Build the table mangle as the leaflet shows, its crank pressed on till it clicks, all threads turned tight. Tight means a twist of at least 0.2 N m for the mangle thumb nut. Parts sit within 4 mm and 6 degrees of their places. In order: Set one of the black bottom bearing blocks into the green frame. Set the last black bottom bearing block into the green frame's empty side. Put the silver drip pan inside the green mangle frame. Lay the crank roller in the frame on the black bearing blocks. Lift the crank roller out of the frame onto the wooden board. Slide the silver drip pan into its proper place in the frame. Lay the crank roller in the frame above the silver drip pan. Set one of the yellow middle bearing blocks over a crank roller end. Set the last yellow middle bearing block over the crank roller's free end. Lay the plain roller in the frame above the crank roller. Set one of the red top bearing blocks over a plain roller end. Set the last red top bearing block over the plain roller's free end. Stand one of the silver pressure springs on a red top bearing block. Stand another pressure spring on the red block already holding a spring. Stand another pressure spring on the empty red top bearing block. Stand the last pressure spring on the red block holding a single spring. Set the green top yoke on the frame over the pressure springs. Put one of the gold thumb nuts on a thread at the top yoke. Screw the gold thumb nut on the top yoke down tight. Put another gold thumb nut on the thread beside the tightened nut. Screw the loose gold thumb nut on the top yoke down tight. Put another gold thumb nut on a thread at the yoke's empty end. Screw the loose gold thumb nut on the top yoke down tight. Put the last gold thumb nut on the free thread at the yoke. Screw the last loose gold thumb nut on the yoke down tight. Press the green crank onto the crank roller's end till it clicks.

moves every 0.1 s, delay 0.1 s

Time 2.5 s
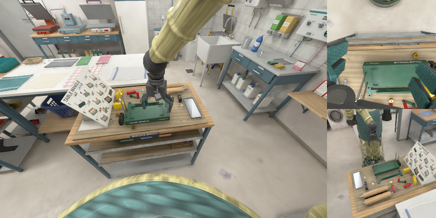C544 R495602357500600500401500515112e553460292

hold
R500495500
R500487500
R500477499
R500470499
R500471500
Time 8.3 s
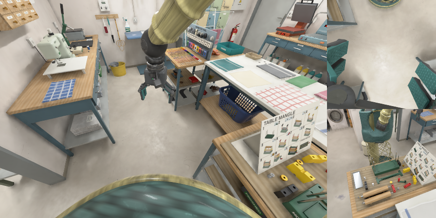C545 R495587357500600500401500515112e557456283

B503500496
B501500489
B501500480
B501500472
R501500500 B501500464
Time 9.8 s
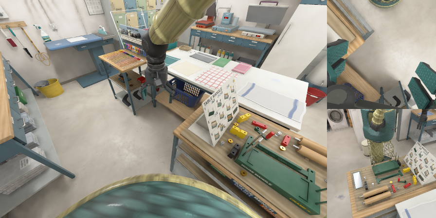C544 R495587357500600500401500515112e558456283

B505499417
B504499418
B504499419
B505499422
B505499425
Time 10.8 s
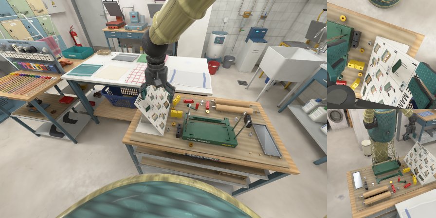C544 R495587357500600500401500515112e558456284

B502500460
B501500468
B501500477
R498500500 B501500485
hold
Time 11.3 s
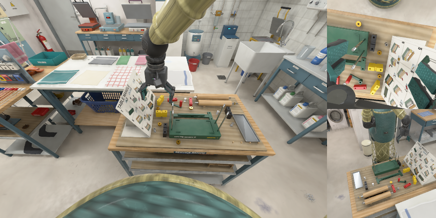C544 R495587357500600500401500515112e558456284

hold
hold
hold
hold
R506495504501497501492
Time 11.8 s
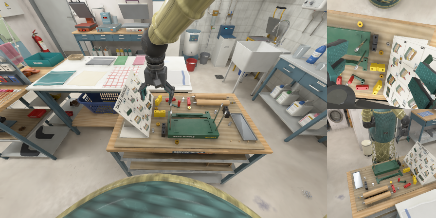C544 R495587357500600500401500515112e557456284

R513492508501494502500
R526500515502490504500
R537512523503486505500
R542519527503484505500
R543519527503484505500
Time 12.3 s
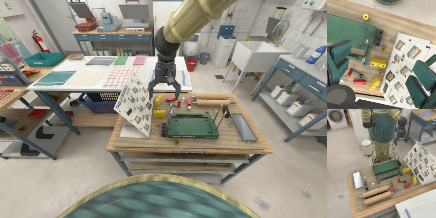C544 R505587364495600502400495500104e571458288

R543518526503484505500e559525521
R544518526504484505500
R544519527504484506500
R544519527503484505500
R544519526503484505500
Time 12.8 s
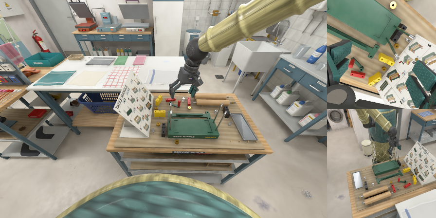C544 R528597379483598504406485470104e602473299

R544519524504484505500
R546519522505485505500e553540504
R547518520506485505500e552542500
R547518518506484505500e549542497
R547519516506484505500e546542494
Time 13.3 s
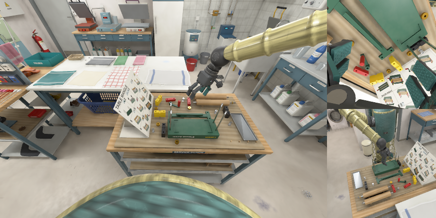C544 R552608392472596504421480442104e631494304

R548519514506485504500e543542491
R550519513507485504500
R550518510507485505500
R550518508508486505500
R550518507508486505500
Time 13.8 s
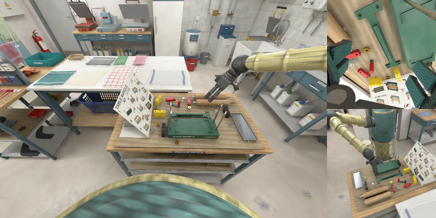C544 R578618400462592505444481419104e654517300

R550518507508486504500
R549519507508486504500e525539486
R549518507508486505500
R550518506508486505500
R549519506508486504500
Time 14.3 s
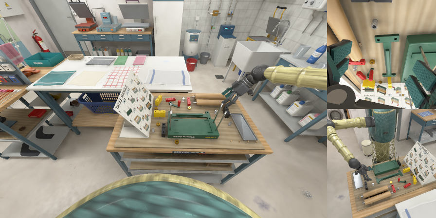C544 R606628405451587506469489406104e669538292

R542522506507487504500
R533524505506489504500
R519523503505493502500
R508520501503496501500
R500511500
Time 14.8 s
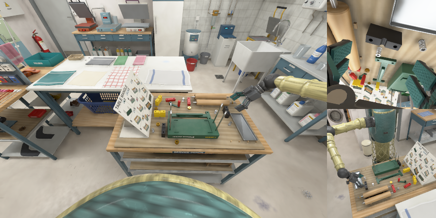C544 R626640408443582505491499400104e672552292

R499503500
hold
hold
hold
hold
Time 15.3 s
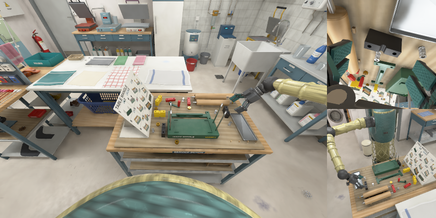C544 R626643408443582505492500400104e672554292

hold
R498499499
hold
R499499500
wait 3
R495509501e500506501
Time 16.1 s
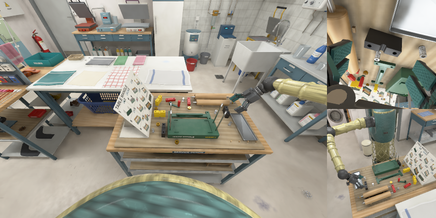C544 R626643408443582505492500400104e673554292

R491520501e499511505
R488529502500501499500
R487530502
R489526501
R492519500500500500500
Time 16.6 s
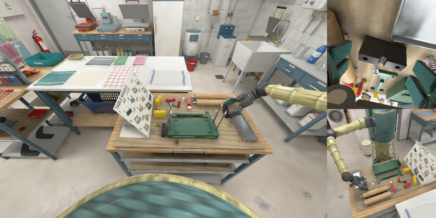C544 R621655409444582505491500400104e671558296

R496510500
hold
hold
hold
R499500500500500500460
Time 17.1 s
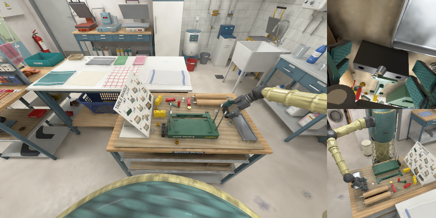C544 R620659409443582505491500400104e670560298

hold
hold
hold
hold
hold
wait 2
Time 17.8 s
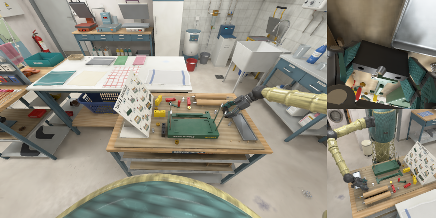C544 R620659409443582505491500400083e670561298

R499488500
R497475500
R490462499
R479458497500499500500e501482493
R466463497
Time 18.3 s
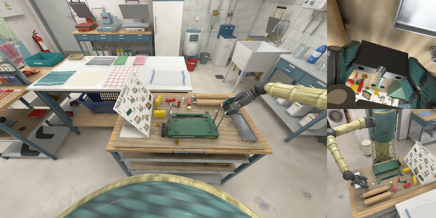C544 R617648409443582505491500400083e671556296

R455472497500499500500
R449477496
R447477496500498500500
R448477495e490485510
R448478495
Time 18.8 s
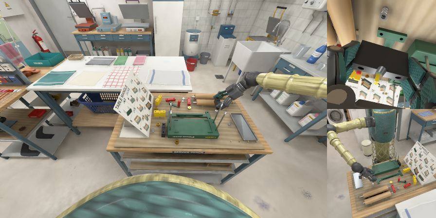C544 R592633406444583504494501400083e668545297

R449478493499499501500
R450477491
R450477488500499500500
R450477486500498500500e488482508
R451477483
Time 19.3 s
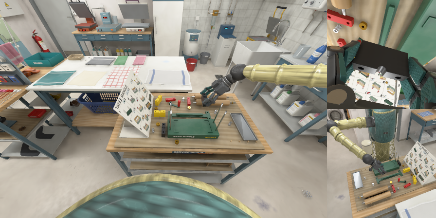C544 R565622400444583503495500400083e661535302

R452478481500499501500
R454478478500499501500
R454477475
R456478473500498500500
R457478472e486480502
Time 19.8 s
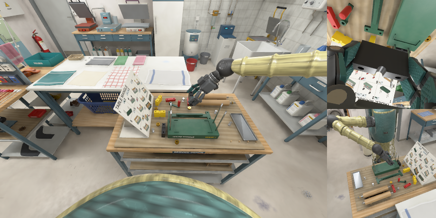C544 R540610388443582502497500400083e653523305

R457478472
R457478471500499501500
R459478472500498501500
R462481475
R472492482
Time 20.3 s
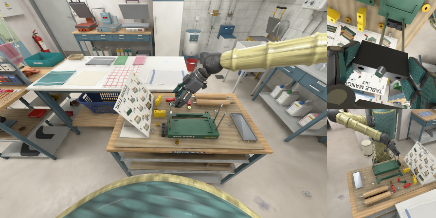C544 R518598373443582501499500400083e644510306

R483502489
R493504495
hold
R500499500500499500500
hold
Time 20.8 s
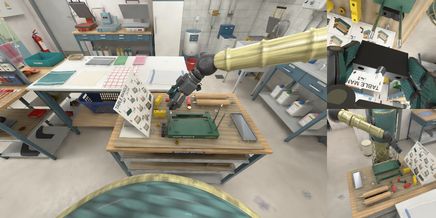C544 R512598368443582500500500400083e639506307

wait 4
R500500500
hold
hold
R500500500
hold
hold
R500501500
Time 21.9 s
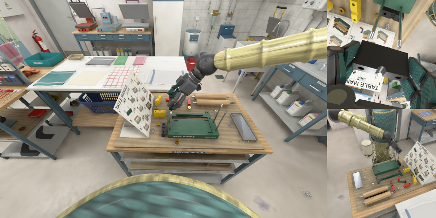C544 R512598368443582500500500400083e640506307

R500503500
R499505500
R499506500
R500506500
R500505500
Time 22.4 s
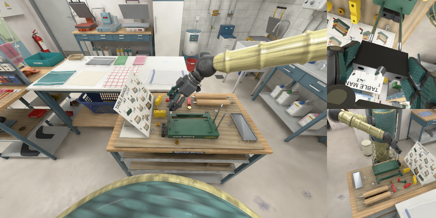C544 R512601368443582500500500400083e639507308

R500505500
R500505500
R500505500
R500505500
R500505500
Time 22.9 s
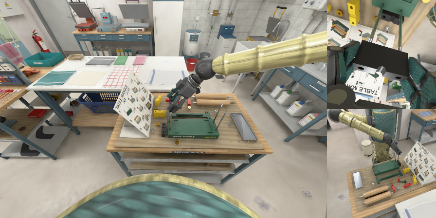C544 R512604368443582500501500400083e639508309

R499505500
R499505500
R500506500
R500506500
R500505499
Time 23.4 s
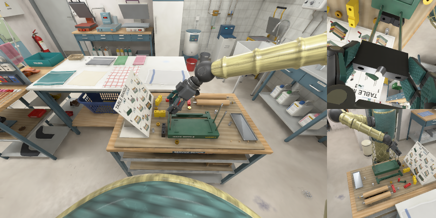C544 R512607369443582500500500400083e639509310

R500505499
R499505500
hold
R500501500
hold
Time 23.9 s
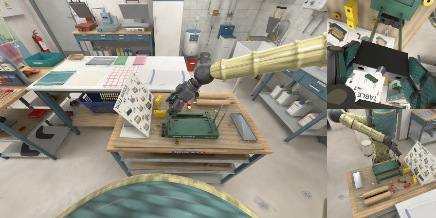C544 R512609368443582500500500400083e638510311

hold
R500510500
R500521500
R500531500e498515513
R499535500e497517515
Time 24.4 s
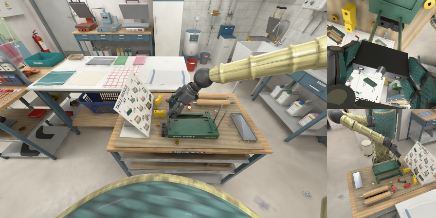C544 R512615369443582500501500400083e638511313

R500538499e495517516
R500538500500500500500e496516515
R500537500e494516515
R500536500e493516515
R500530500500500500500e494514513
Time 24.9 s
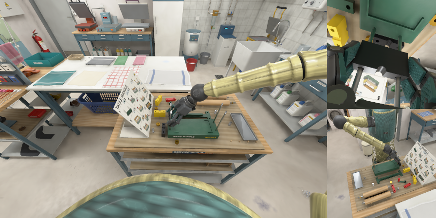C544 R512636368443582499501500400083e636521322

R500523500e495511510
R500518500500500500500e496508507
R500513500e497506505
R500506499e498503503
Re499500501
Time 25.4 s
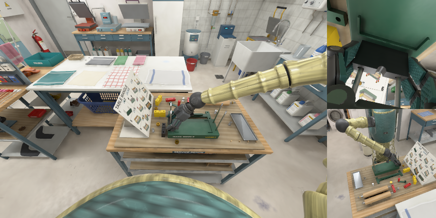C544 R512647368442582499501500400083e633527327

hold
R500500500
R500500500500500500517
hold
hold
hold
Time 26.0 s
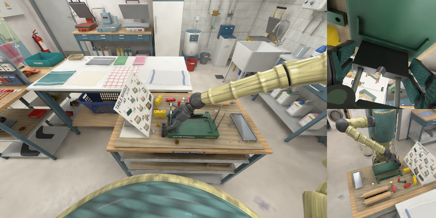C544 R513647368443582499501500400101e633527327

hold
hold
Re502505500
Re508513499
Re513518498
R500500500e514521498
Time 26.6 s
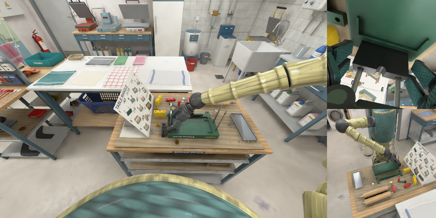C544 R512647368443582499501500400100e635529327

Re513523498
Re514524497
R500500500e513524497
Re513526497
Re514528496
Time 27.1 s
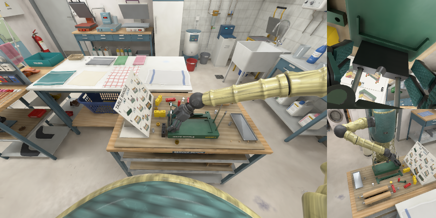C544 R512647368443582499501500400100e642541325

R500500500e513529496
Re512529496
R503496500e513522493
R509488500e513509489
R516476498498503499500e513491484
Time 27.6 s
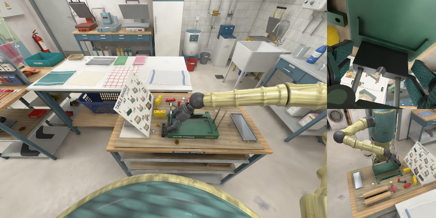C544 R513646368443582499501500400100e649555323

R522464497495510497500e513475479
R519463494491518495500
R509471491488526493500
R500479489486531492500e483448497
R494484488486533491500e474447502
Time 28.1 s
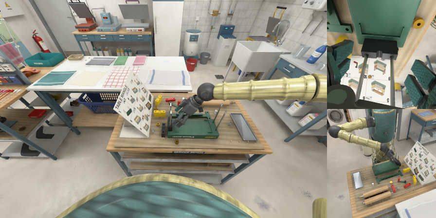C544 R521631367448586503476489404100e653541314

R491488487486534491500e467447506
R489491486487535491500e460448508
R487494487487536491500e455449509
R486495488487537491500e450452509
R485496490488539491500e445454508
